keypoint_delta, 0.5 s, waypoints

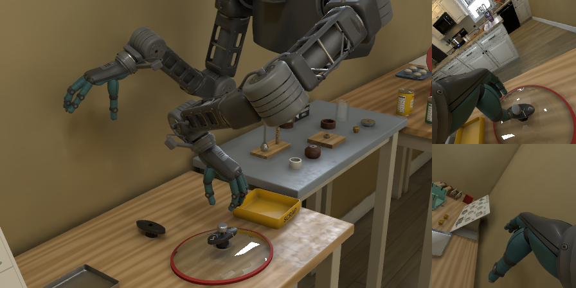R -310 477 1431, -30 94 -16, -81 -34 -48, 96, tips 15 -12 123, 21 106 124, 4 106 125, -13 107 122. L 13 671 1314, -1 100 0, -89 -1 47, 39, tips 15 -20 124, 21 -74 125, 4 -74 125, -12 -75 122. Base. Camera 1622, 0 37 93, 100 0 0

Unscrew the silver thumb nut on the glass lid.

R500500500500501500500501500 L501541503517500523489499476t500501500i500500500m500500500r500500500 B500500500
